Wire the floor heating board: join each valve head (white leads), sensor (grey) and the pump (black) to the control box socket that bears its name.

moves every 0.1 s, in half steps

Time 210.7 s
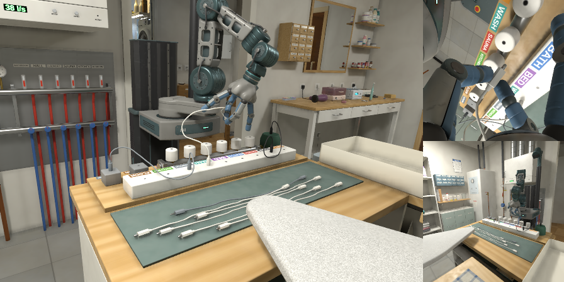C516 R517557509454588510518520404009t500486656i598500656m500514657r402500656e501459536

R465534538458520530500
R471554532463516524500
R480562520477508515500e576508521
R491558508e569512514
R497536502497500499500e539508505
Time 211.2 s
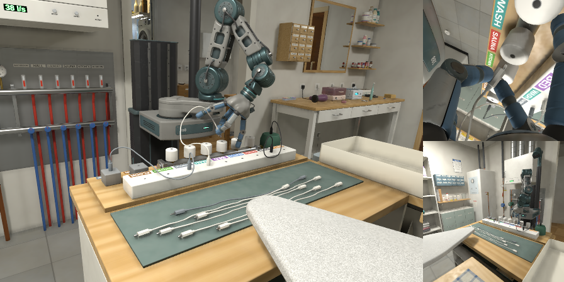C516 R511571515441580496507500400009t500486656i598500656m500514657r403500656e517461542

Re510502501
R500500500
hold
hold
hold
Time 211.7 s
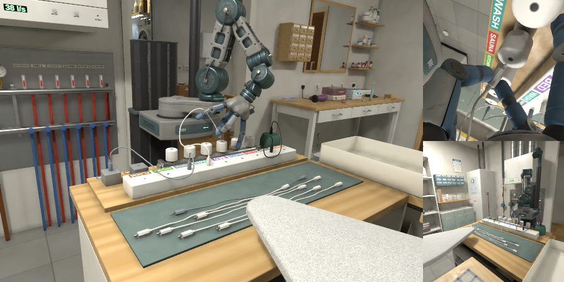C516 R511571514442581496507500400009t500486656i598500656m500514657r403500656e518461542

hold
hold
hold
hold
hold
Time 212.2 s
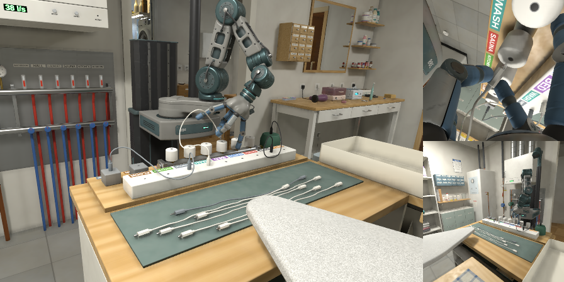C516 R511571514442581496507500400009t500486656i598500656m500514657r403500656e518461542

hold
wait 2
R503504501t500506497m500490495
R507510500m500489494
R507512500
R504512499
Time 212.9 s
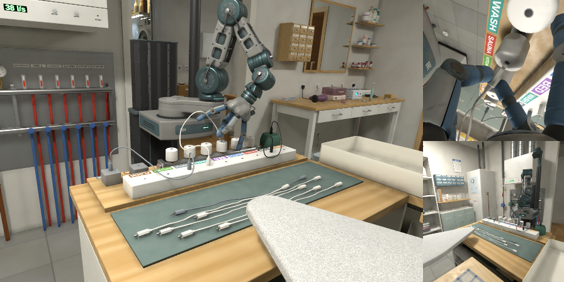C516 R512573514441581496507500400008t500487656i598500656m500514657r403500656e520461541

R503506501i499500500
hold
R506500501
R507500500
R510500501
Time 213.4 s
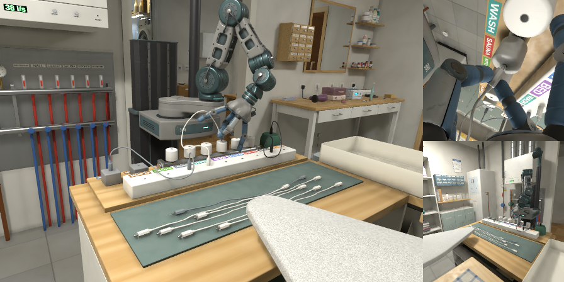C516 R513574515441581496507500400008t500487656i597500656m500513656r403500656e521462541

R510500501
R510500501
R508500502
R506502501
hold
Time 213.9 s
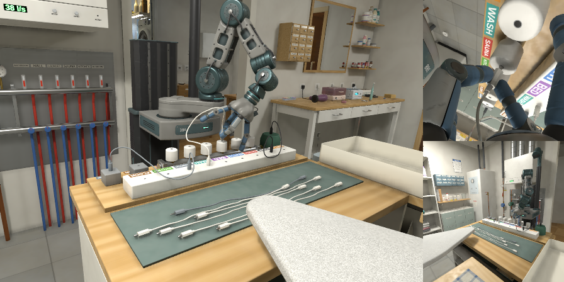C516 R515573515441581496507500400008t500486656i597500656m500513656r403500656e522462541

hold
hold
hold
hold
hold
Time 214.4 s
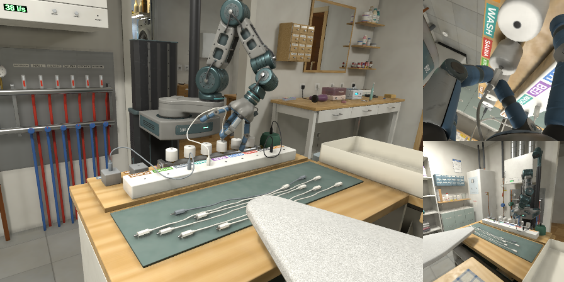C516 R515573515441581496507500400008t500486656i597500656m500513656r403500656e523462541

hold
hold
hold
R501500497t500513493i504500498m500481489r496500498
R499502496t500520487m500470480
R498504497t500523485i502500499m500467476r498500499
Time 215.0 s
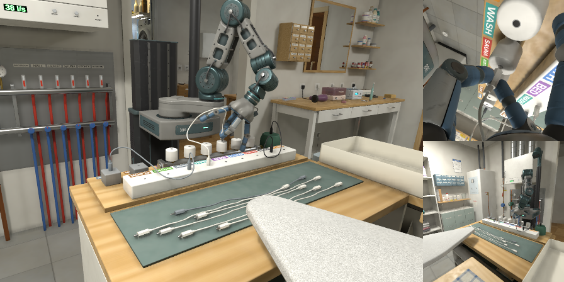C516 R515574515441581496507500400007t500488656i600500654m500513656r400500655e523462541

R497508499i499500501r501500500
R499510498t500521486
R500512500i498500501
R500514500r501500501
R500516500
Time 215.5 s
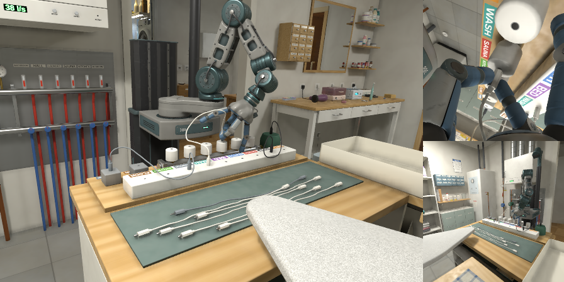C516 R515575515441581496507500400006t500488655i598500656m500513656r402500656e524463540

hold
hold
R500502500
R502500499
R502500499t500520487m500466475
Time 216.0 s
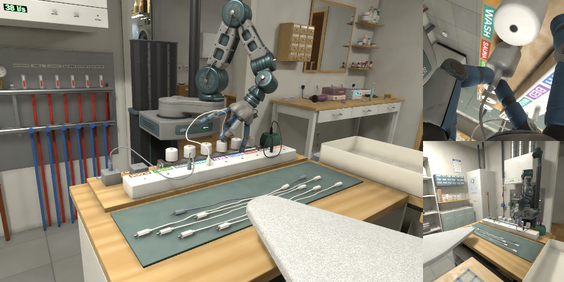C516 R515576515441581496507500400006t500488655i597500656m500513656r402500656e524463540

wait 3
Rt500511494m500482489
Rt500501500m500501500
Rt500498500m500502500
Rt500498500m500502500
hold
hold
Rt500500499
hold
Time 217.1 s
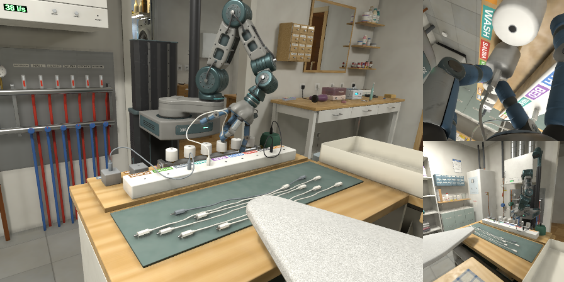C516 R515576514442581496507500400012t500485655i597500656m500516657r402500656e524463540

R499478498
R499442498
R496416493497504492500
R492410484494512480500t500499501i510500495m500502500r490500495
R487424473492520469500t500497502i518500490m500503501r485500491
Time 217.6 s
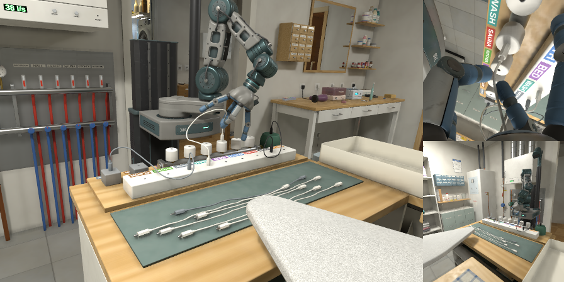C516 R515561513448585496504497400013t500485655i599500655m500516657r400500655e507459546

R483446463492526462500t500497502i518500489r485500491
R482468454491530458500t500497501i514500490r488500491
R481480450491536458500t500498501i510500492m500501500r489500491
R479490442493542461500i507500494m500501500r490500492
R479496435493548464500i505500496
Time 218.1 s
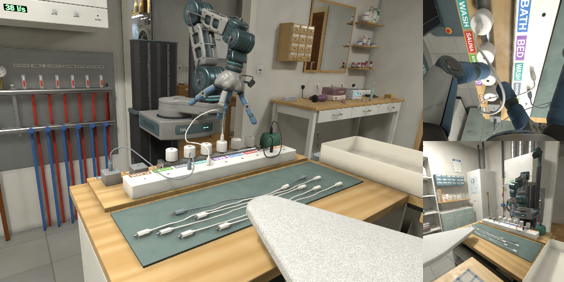C516 R511552501481598499472494404020t500480657i621500641m500519657r380500641e487462556

R475504426495554470500
R473510419496560476500
R474514414497564485500r499500499
R475518411499566491500
R475522411499566496500
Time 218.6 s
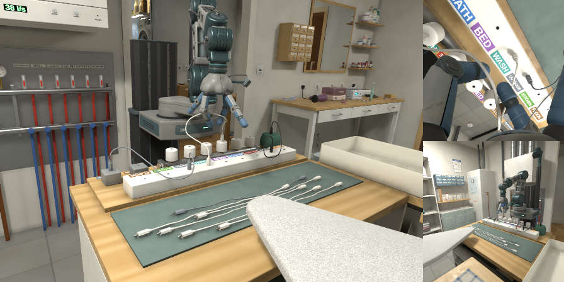C516 R505555480499600500425500433020t500480658i624500638m500519657r376500638e492460544

R474524410499566498500
R474526410498566501500
R475528411498566501500
R475530411497566499500
R475530411497564499500
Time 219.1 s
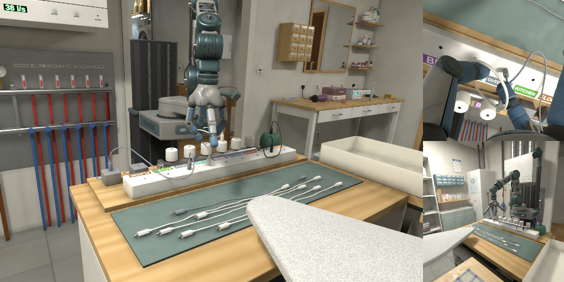C516 R498562456500600501401500488020t500480658i624500638m500519657r376500638e493460517

R475532411498564501500
R476534413498564501500
R474534414497564499500
R475536411496564501500
R471538402494566502500
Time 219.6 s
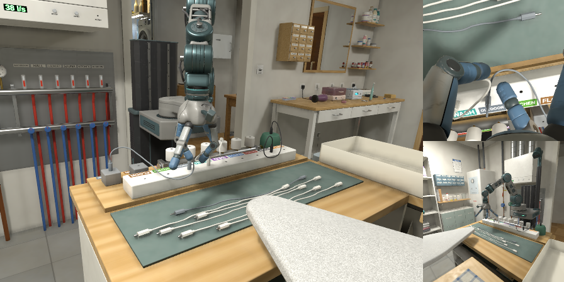C516 R491571434500600500411500546020t500481657i624500638m500519657r376500638e490468494

R476546413498564501500
R480552422497558499500
R484564432497552499500
R486572449497538499500
R494568473497520499500
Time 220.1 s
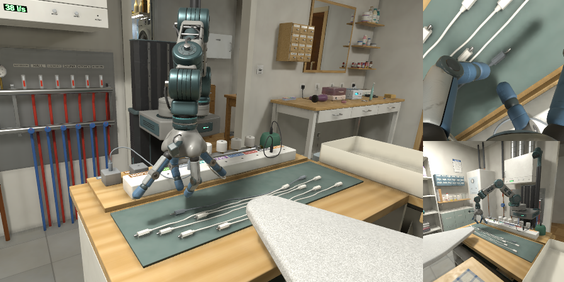C516 R486584415500600501442499581020t500481657i624500638m500519657r376500638e487482475

R499550491
R502524499498500501500
hold
hold
hold
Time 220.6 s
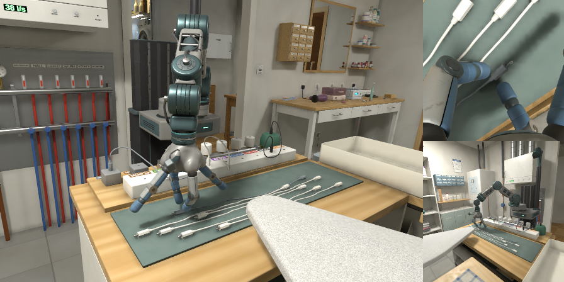C516 R485593413500600500446500584020t500481657i624500638m500519657r376500638e486486472

hold
hold
hold
hold
hold
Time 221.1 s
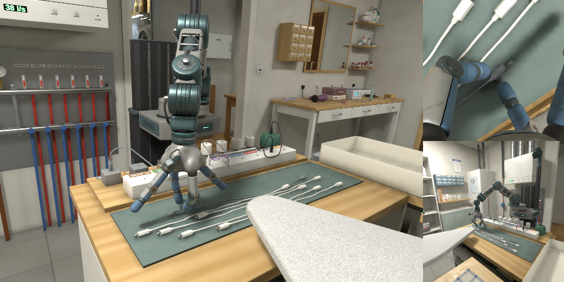C516 R485593413500600500446500584020t500481657i624500638m500519657r376500638e486485472

R498502501
R494512509
R491524516
R493528512
R498524504
